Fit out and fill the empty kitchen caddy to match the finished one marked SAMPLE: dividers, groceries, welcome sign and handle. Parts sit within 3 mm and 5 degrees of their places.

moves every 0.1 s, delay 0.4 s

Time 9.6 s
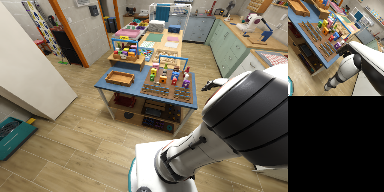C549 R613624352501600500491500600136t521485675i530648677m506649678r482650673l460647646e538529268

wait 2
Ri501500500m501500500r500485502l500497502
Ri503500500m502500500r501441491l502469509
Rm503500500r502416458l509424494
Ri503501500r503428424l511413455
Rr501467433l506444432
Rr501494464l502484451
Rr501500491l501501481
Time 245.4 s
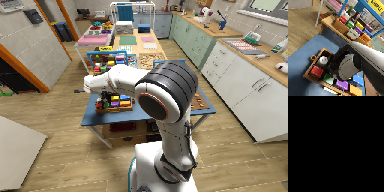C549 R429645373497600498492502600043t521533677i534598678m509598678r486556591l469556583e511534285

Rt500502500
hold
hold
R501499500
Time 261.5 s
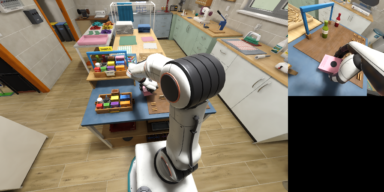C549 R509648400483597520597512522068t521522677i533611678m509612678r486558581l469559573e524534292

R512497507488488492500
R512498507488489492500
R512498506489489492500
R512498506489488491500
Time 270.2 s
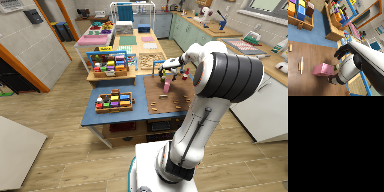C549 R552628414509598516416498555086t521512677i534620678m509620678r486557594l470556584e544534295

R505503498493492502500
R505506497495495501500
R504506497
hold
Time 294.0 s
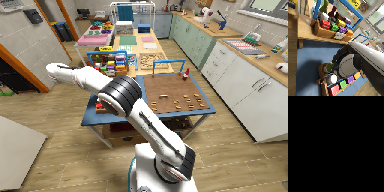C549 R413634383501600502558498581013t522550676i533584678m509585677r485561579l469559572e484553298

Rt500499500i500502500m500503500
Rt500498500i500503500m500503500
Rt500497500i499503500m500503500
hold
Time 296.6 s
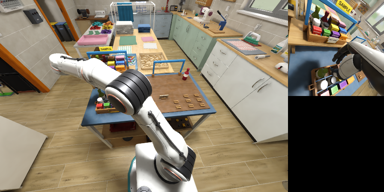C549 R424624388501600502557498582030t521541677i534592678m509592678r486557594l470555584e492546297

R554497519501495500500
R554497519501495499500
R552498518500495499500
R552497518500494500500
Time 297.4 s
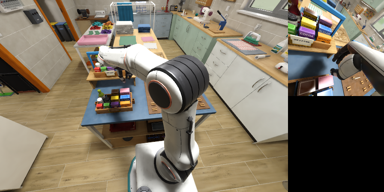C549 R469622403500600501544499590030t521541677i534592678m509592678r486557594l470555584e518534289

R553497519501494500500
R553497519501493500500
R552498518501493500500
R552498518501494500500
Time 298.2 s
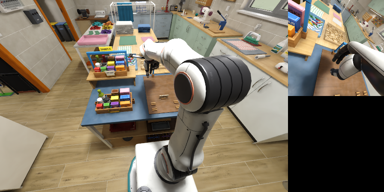C549 R515621419500600501525499597030t521541677i534592678m509592678r486557594l470555584e531532287

R553498519501494500500
R552498518501494500500
R552498518501494500500
R553498519501494500500
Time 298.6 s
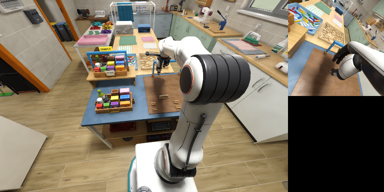C549 R537621427500600501515499599030t521541677i534592678m509592678r486557594l470555584e535533293

R552498518501495500500
R551498518501495500500
R552498518501495500500
R552500519501496500500
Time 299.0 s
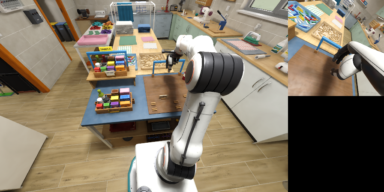C549 R560620436500600501505499600030t521541677i534592678m509592678r486557594l470555584e542537302

R552501519501497500500
R550503518501497499500
R548506517501497499500
R538509513
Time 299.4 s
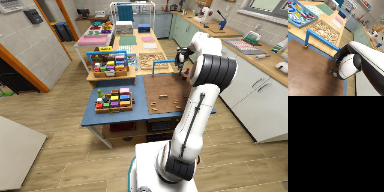C549 R583620444499600501497499600030t521541677i534592678m509592678r486557594l470555584e553546314

R526512509
R513509505
hold
hold
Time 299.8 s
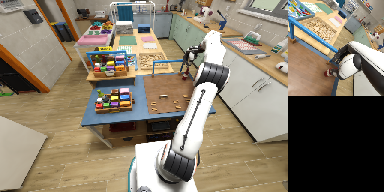C549 R605621451500600501491499600030t521541677i534592678m509592678r486557594l470555584e566561326

R498498499501500500500
hold
hold
R498504498500498500500
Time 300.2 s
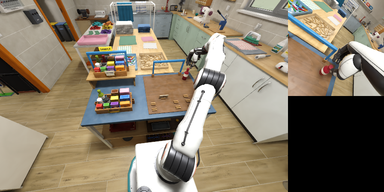C549 R613626454499600501491499600030t521541677i534592678m509592678r486557594l470555584e570569330

R498510497500497499500
R498514498500496499500
R498514499501495500500
R499514499501496500500
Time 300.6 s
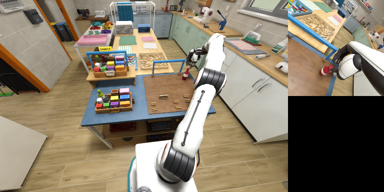C549 R612625454499600502491498600030t521541677i534592678m509592678r486557594l470555584e570569330

R500510498500497500500
R500504498
hold
hold
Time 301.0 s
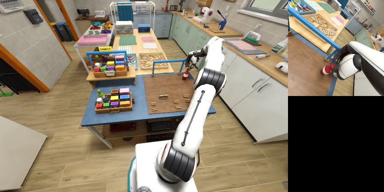C549 R612631454500600502485498599030t521541677i534592678m509592678r486557594l470555584e571569330

hold
hold
hold
R497499499
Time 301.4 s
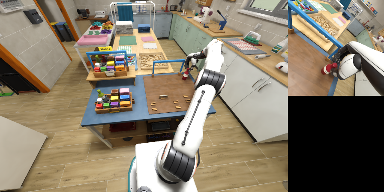C549 R612634454500600502482498598030t521541677i534592678m509592678r486557594l470555584e572570331

hold
R498498498
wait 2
Rt500503500i500496500m500497500
Rt500505500i500494500m500495500
R499499499t500505500i500494500m500495500
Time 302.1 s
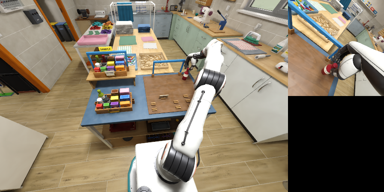C549 R612634454500600502482498598030t521541677i534592678m509592678r486557594l470555584e571570331

Rt500505500i500494500m500494500
Rt500505500i500494500m500494500
Rt501500500i500494500m500494500
Rt500500499i500493499m500500499
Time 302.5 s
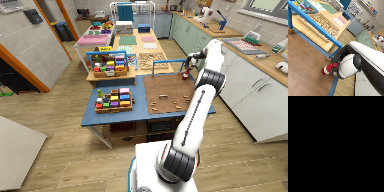C549 R612634453500600502482498598022t521544677i534588678m509589678r486557594l470555584e571570331

Rt501507498i500497499m500497498r500500499
Rt501517496i499496498m500495497r500500496l501501497
Rt501519495m500493497l501501496
R499497498t501516496i498494498r500500496
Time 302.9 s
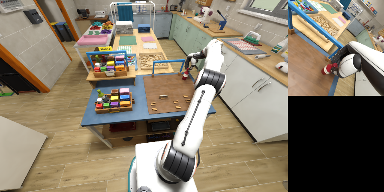C549 R612634453500600502482498598016t521545677i534581679m509584679r486557594l470555584e571570331

R497489495m500492497r500500496l501501496
R492480490i498493497r500500496
R480473484t501516495i498492497m499491497r500500496l501501497
R467473480t502518494i498491497m499490496r500501496l500501497
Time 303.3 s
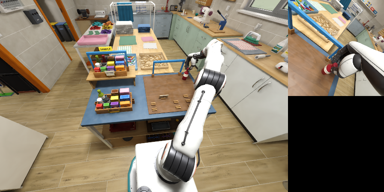C549 R611634453500600502482498598014t521548677i534582678m509584678r486557590l470556581e571570331

R457476478t502520494i498490497m499489496r499501496l500501497
R454481478500501500500r499501496l500501497
R451485478r499501497l500501497
R451487479
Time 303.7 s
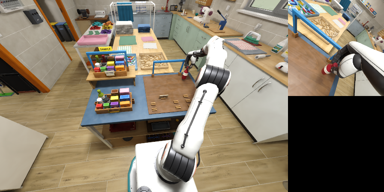C549 R606627449500600502482498598013t521548677i533581678m509584678r486557586l470557577e568562326

R451488480r500502498l500501498
R450488480499500500500
R450489480
R451489480t501520493r499502499
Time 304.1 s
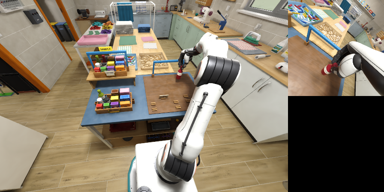C549 R586619440500600503484497599013t521548677i533581678m509584678r486558581l469559573e556546314

R451489480499501501500
R451489480
R451490480
R451490481499500500500
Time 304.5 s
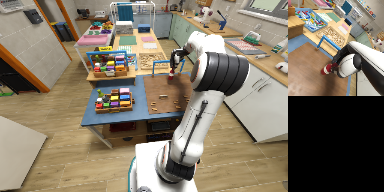C549 R564615432501600503484497599013t521548677i533581678m509584678r486560580l469560572e546538302

R451489480
R451489480
R452489480500501501500
R452490480
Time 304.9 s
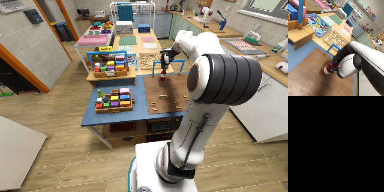C549 R542611425500600503485497599013t521548676i533581678m509584679r485561579l469560572e539533291

R452490480
R452490480499500500500
R451489480499501500500
R451489480
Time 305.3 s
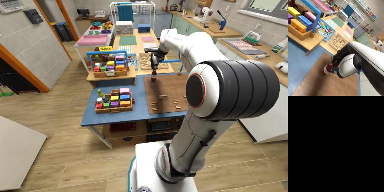C549 R521607417500600503487497599013t521548676i533581678m509584679r485561579l469560572e534530281

R451489480
R451489480499500501500
R451490481
R452491481
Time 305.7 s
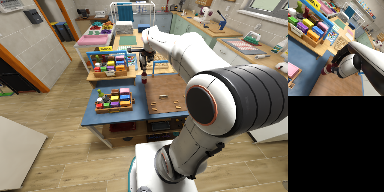C549 R499604409501600503488497599013t521548676i533581678m509584679r485561579l469560572e533530276

R452490480500501501500
R452489480
R452489480
R451491480
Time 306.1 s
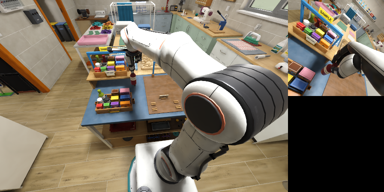C549 R477600401501600502489498599013t521548676i533581678m509584679r485561579l469560572e531530274

R452492480
R452493481499500501500
R456501483
R461511485
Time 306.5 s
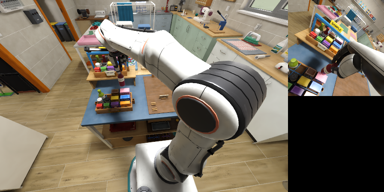C549 R456595393500600503490497599013t521548676i533581678m509584679r485561579l469560572e528530276

R470524489500500501500
R479534494
R489542498
R496543501
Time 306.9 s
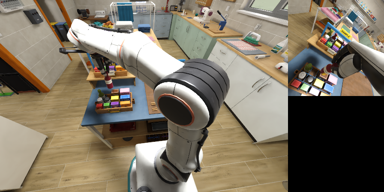C549 R435595386500600502490498600013t521548676i533581678m509584679r485561579l469560572e520532281

R500534501
R502523500
R502510500
hold
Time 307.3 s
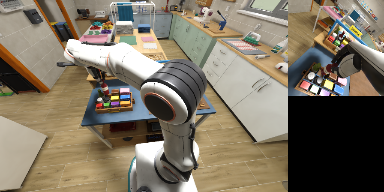C549 R427611384500600502491498600013t521548676i534581678m509584679r485561579l469560572e514533284

R501498499500500500500
hold
hold
hold
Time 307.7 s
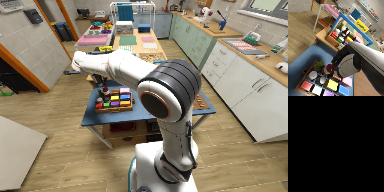C549 R426620384499600502490498600013t521548676i534581678m509584679r485561579l469560572e512534285

hold
R502499500
R503499500
R503498500
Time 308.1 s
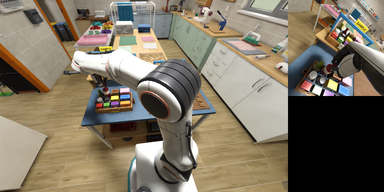C549 R426620384500600502490498600013t521548676i534581678m509584679r485561579l469560572e512534285

hold
hold
Rt501519494m500489494
R502502500
R502507501
